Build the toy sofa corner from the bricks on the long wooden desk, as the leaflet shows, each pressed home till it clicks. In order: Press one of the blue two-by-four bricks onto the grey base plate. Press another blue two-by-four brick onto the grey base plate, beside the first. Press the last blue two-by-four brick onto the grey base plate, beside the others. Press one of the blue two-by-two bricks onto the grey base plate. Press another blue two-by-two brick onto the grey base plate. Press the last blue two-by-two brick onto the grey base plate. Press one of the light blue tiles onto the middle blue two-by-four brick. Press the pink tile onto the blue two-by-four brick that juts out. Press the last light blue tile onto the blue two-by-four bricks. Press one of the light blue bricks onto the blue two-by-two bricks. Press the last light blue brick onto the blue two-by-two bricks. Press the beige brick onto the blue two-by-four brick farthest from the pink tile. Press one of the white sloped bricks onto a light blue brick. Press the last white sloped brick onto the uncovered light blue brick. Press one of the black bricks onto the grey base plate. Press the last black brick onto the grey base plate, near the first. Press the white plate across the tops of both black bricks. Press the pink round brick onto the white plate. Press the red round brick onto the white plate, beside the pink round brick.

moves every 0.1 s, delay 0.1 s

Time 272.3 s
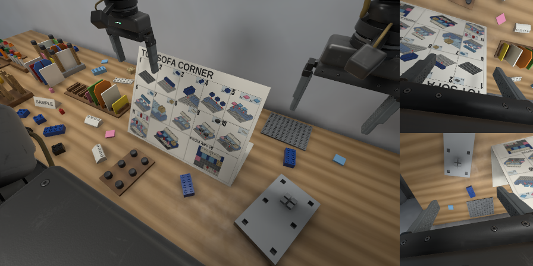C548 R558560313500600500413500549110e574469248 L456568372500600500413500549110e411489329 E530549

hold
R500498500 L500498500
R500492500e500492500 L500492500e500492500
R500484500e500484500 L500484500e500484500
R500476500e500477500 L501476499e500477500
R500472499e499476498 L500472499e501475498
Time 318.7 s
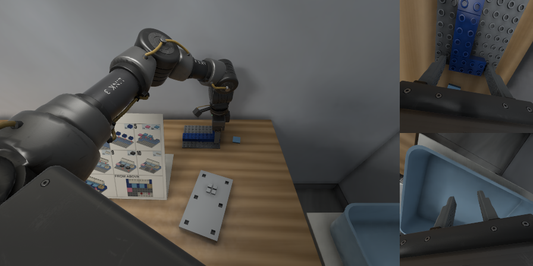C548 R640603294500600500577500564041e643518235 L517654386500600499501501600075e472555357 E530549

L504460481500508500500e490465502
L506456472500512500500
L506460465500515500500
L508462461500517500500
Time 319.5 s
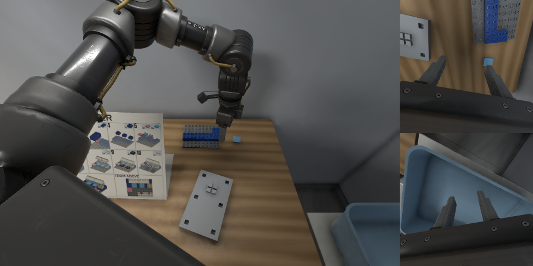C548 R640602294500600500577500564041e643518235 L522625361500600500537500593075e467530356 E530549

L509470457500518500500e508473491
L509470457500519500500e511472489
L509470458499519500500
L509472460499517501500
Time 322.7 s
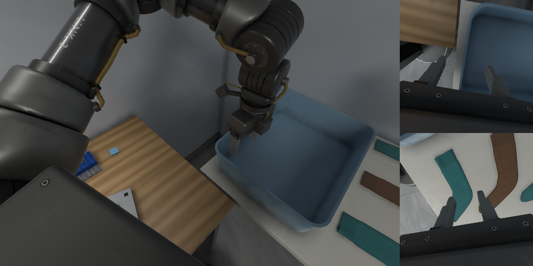C548 R640603293499600500577500564041e642518238 L530603330500600500575501566075e471511347 E530549

R499500501 B500500441
B500500447
R499500501 B500500456
L499500501 B500500465
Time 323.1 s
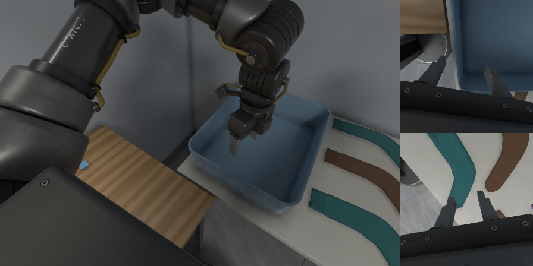C548 R640603293500600500577500564041e643518237 L530603330500600500575501566075e473511347 E530549

R499499501 B500500475
L498500501 B500500484
R498499502
L498500500 B497500499
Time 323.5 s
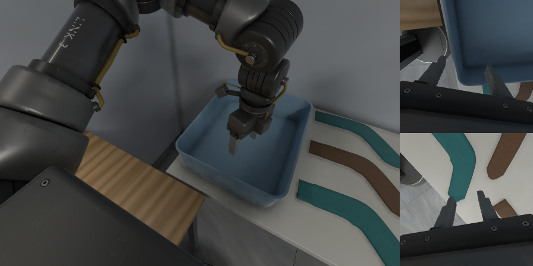C548 R640603294499600500577500564041e643518235 L529603330500600500575501566075e474511348 E530549

B491500501
B484500501
B477500500
B471500500
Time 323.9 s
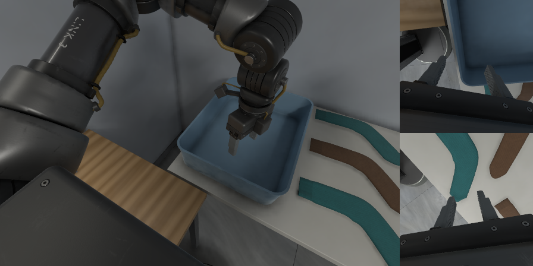C548 R640603294499600500577501564041e643518235 L529603330500600499575501566075e475511348 E530549

B465500500
B460500500
B455500500
B450500500
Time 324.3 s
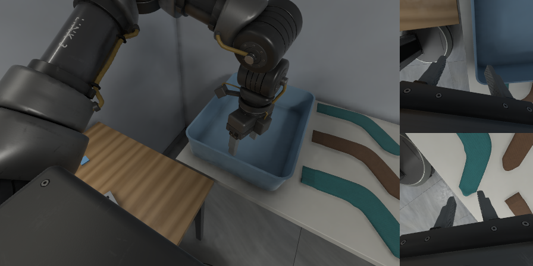C548 R640603294500600500577501564041e644518237 L529603330500600499575501566075e475511349 E530549

B444500500
B440500500
B436500500
B433500500
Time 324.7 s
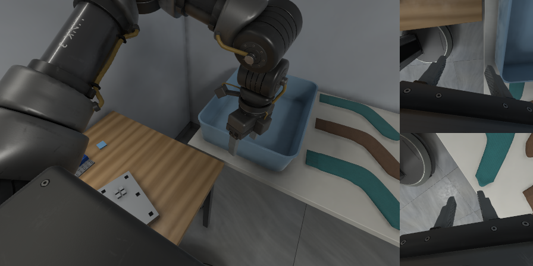C548 R640603294500600500577501564041e644518238 L529603330500600499575501566075e476511350 E530549

B430500500
B427500500
B425500500
B423500500
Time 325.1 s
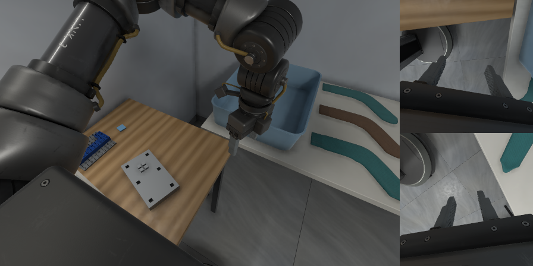C548 R640603294500600500577501564041e645518238 L529603330500600499575501566075e476511351 E530549

B423500500
B422500500
B423500500
B423500500
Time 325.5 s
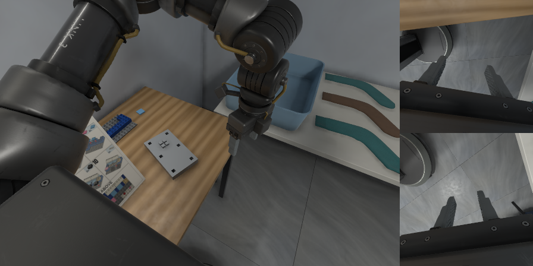C548 R640603294500600500577500564041e645518239 L529603330500600500575500566075e476511351 E530549

L500500500 B425500500
B426500500
B429500500
B433500500
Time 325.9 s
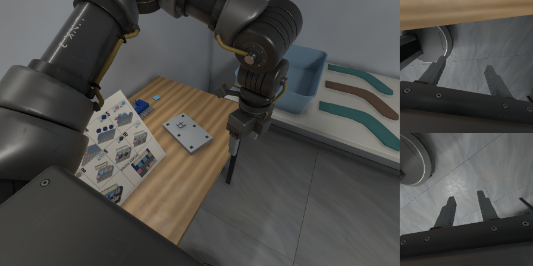C548 R640603294500600500577500564041e645518238 L529603330500600500575500566075e476511351 E530549

B436500500
B438500500
B443500500
B447500500
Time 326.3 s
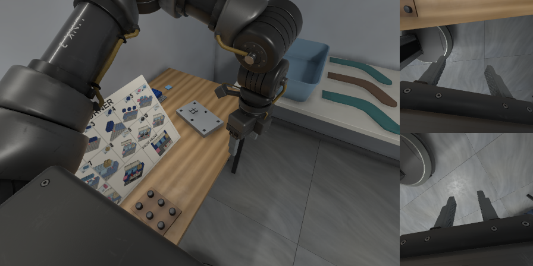C548 R640603294500600500577500564041e644518238 L529603330500600500575500566075e476511350 E530549

B453500500
B459500500
B464500500
B469500500
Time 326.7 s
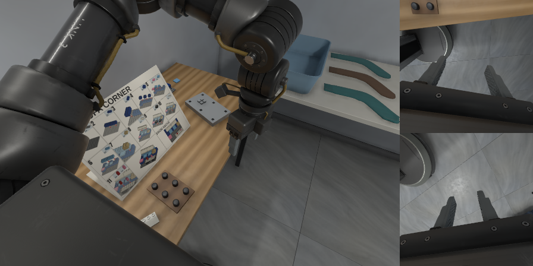C548 R640603294500600500577500564041e644518237 L529603330500600500575500566075e475511350 E530549

B475500500
B481500500
B488500500
hold
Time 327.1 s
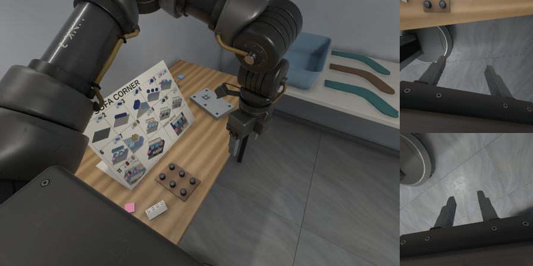C548 R640603294500600500577500564041e644518236 L529603330500600500575500566075e475511349 E530549

B499500504
B501500512
B500500523
R498499501 B500500533
